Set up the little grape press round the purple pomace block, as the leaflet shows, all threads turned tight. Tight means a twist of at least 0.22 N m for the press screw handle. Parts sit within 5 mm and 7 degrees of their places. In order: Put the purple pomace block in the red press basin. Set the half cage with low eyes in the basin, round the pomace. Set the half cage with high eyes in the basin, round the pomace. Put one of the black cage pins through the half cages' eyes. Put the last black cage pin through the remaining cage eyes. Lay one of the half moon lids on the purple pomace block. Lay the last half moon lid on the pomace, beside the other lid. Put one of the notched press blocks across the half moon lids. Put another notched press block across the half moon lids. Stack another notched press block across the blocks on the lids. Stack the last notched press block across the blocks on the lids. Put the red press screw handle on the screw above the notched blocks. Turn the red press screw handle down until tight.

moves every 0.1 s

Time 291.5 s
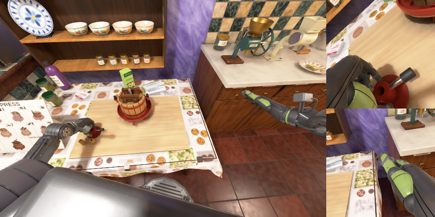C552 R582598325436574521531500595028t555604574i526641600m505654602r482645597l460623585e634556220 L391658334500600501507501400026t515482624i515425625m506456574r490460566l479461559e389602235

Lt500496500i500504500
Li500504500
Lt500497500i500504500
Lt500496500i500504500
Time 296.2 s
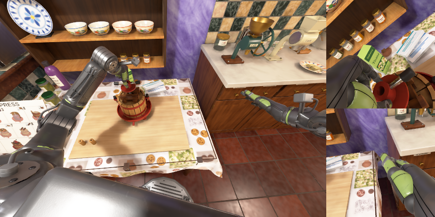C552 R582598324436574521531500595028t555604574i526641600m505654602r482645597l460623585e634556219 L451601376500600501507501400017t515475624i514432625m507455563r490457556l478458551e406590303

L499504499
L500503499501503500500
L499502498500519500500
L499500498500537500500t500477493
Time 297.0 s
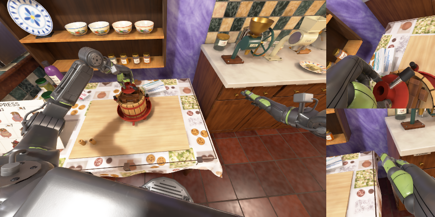C552 R582598324436574521531500595028t555604574i526641600m505654602r482645597l460623585e634556219 L451604376501600501434501425017t515475624i514431625m507455563r490457556l478458551e399586300

L499497499501528499500
L499495499500511500500
L499495498
hold
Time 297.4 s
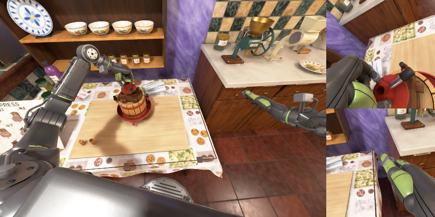C552 R582598324436574521531500595028t555604574i526641600m505654602r482645597l460623585e634556219 L451603376501600500417501444017t515475624i514431625m507455563r490457556l478458551e400585302

hold
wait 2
Lt495515500i499491501
Lt494515502i499490501
Lt493519501i498490501
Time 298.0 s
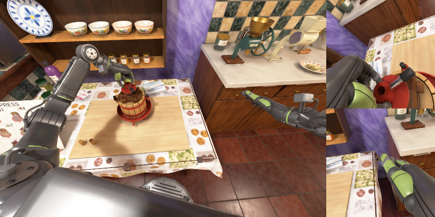C552 R582598324436574521531500595028t555604574i526641600m505654602r482645597l460623585e634556219 L451603376502600501417502444028t511483625i514426626m507455563r490457556l478458551e400585302

L500500499t495521498i499489500
Lt496522496i503489500
Lt497519496i504490500
Lt498514496i504491499
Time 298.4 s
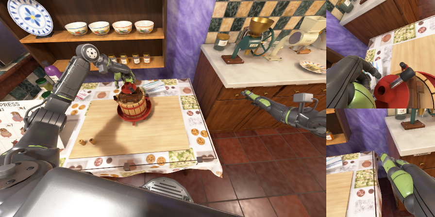C552 R582598324436574521531500595028t555604574i526641600m505654602r482645597l460623585e634556219 L451603376501600501417502444060t505509622i515412627m507455563r490457556l478458551e401585302

Lt499512496i505493499
Lt499512495i504495499
Lt499511495
Lt499509495
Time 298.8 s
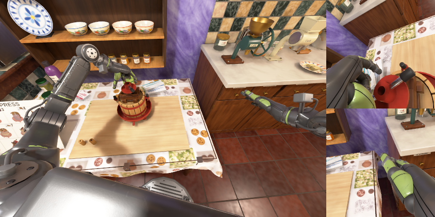C552 R582598324436574521531500595028t555604574i526641600m505654602r482645597l460623585e634556219 L451603376501600501417502444078t504523617i520405625m507455563r490457556l478458551e401585302

Lt499506496
L500499498
L500498492497500504500
L499497485495500508500
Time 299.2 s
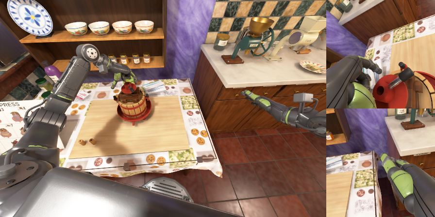C552 R582598324436574521531500595028t555604574i526641600m505654602r482645597l460623585e634556219 L451603375499600499417499444084t503529613i521404625m507455563r490457556l478458551e401584302

L499496478494500509500
L496496473494500509500
L486496473496500506500
L476499476
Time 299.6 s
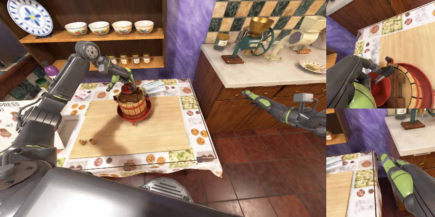C552 R582598324436574521531500595028t555604574i526641600m505654602r482645597l460623585e634556219 L448601364487599492418485445085t503529613i521404625m507455563r490457556l478458551e396582300

L468500487
L464500499i501504501
L467500514i501505501
L476500526i500506501
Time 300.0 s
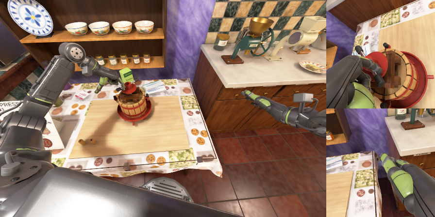C552 R582598324436574521531500595028t555604574i526641600m505654602r482645597l460623585e634556219 L434602364487599491418485445084t503529613i522405626m507455563r490457556l478458551e391579296

L489500533
L503500534i498501500
L517499529i497496499
L527499521i496491498
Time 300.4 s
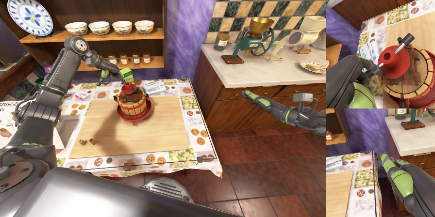C552 R582598324436574521531500595028t555604574i526641600m505654602r482645597l460623585e634556219 L434602378488599490418484445082t503529613i520409626m507455563r490457556l478458551e400578305

L533499508i497490498
L535500494i500490498
L530500480i504493498
L520500471i505496499
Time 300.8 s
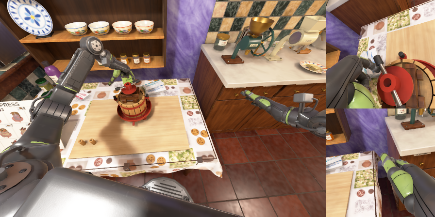C552 R582598324436574521531500595028t555604574i526641600m505654602r482645597l460623585e634556219 L448603376487599491418484445087t503529613i519399624m507455563r490457556l478458551e405581308

L506500465i505503501
L494500464i505507502
L480500470i503508502
L470500480i500508502
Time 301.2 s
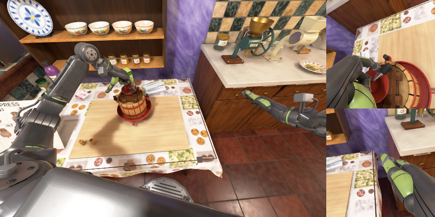C552 R582598324436574521531500595028t555604574i526641600m505654602r482645597l460623585e634556219 L446603363487599492418485445085t503529613i525403625m507455563r490457556l478458551e395583299

L465500494i497508501
L465500508i495507501
L472500521i495504500
L483500530i495499499
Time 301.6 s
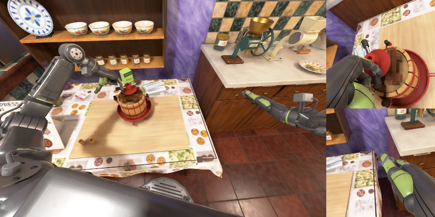C552 R582598324436574521531500595028t555604574i526641600m505654602r482645597l460623585e634556219 L433603366488599491418485445082t503529613i520410626m507455563r490457556l478458551e391580296

L498500534i496493498
L510500533i498490498
L523499525i502490498
L532499514i505491498
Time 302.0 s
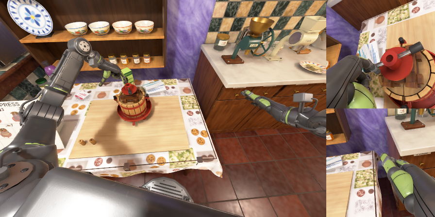C552 R582598324436574521531500595028t555604574i526641600m505654602r482645597l460623585e634556219 L436604379488599490418484445086t503529613i518403625m507455563r490457556l478458551e402579306

L535499500i505494499
L533499486i505500501
L524500474i504505502
L514500466i502506502
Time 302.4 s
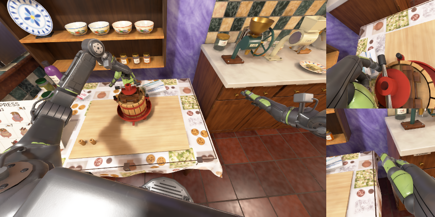C552 R582598324436574521531500595028t555604574i526641600m505654602r482645597l460623585e634556219 L449604375487599491418484445086t503529613i524401625m507455563r489457556l478458551e404582307

L498500464i499509502
L485501467i496508501
L473501476i495504500
L466500488i495498499
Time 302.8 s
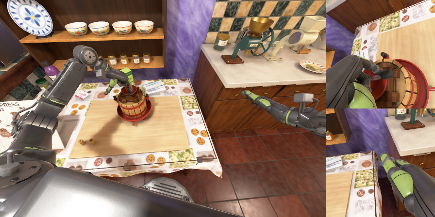C552 R582598324436574521531500595028t555604574i526641600m505654602r482645597l460623585e634556219 L444605362487599492418485445083t503529613i521408626m507455563r489457556l478458551e394583297

L465500503i496496498
L468500516i499496498
L478500527i502496498
L490500533i505497499
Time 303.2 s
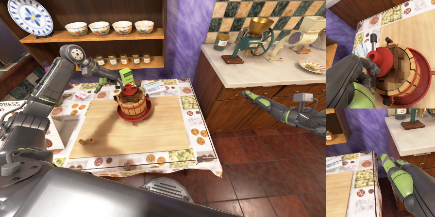C552 R582598324436574521531500595028t555604574i526641600m505654602r482645597l460623585e634556220 L432605368488599491418485445085t503529613i519403624m507455563r490457556l478458551e393581297

L506499533i505499501
L518499529i504505502
L529499519
L535499507i498504501
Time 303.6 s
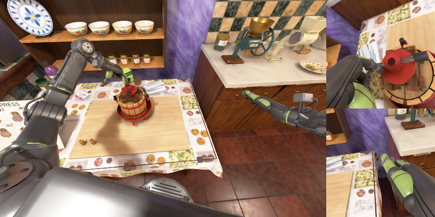C552 R582598324436574521531500595028t555604574i526641600m505654602r482645597l460623585e634556219 L438606380487599490418484445083t503529613i524408626m507455563r489457556l478458551e403580307

L535499491i495500500
L529500478i495496500
L517501468i495492498
L505500464i498490498
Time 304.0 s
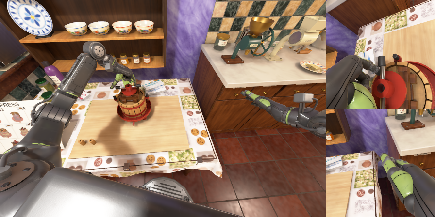C552 R582598324436574521531500595028t555604574i526641600m505654602r482645597l460623585e634556219 L450606373487599491418484445084t503529613i518405626m507455563r489457556l478458551e403584305

L490500466i501494498
L478500472i505497499
L468500483i505503500
L464500496i505510502
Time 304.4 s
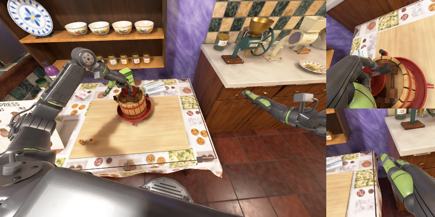C552 R582598324436574521531500595028t555604574i526641600m505654602r482645597l460623585e634556219 L442606362487599492418485445088t503529613i521397623m507455563r489457556l478458551e393584295

L467500511i504510502
L473500522i501508502
L486500531i497505501
L498500535i495504501
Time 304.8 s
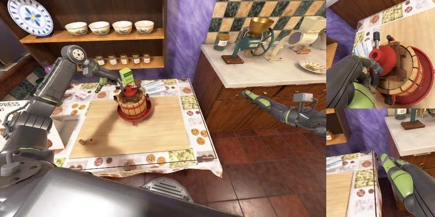C552 R582598324436574521531500595028t555604574i526641600m505654602r482645597l460623585e634556220 L432607370488599491418485445083t503529613i524407626m507455563r489457556l478458551e394582298

L513500531i495502501
L524499523i495499500
L529499512i496493499
L528499502i498490498
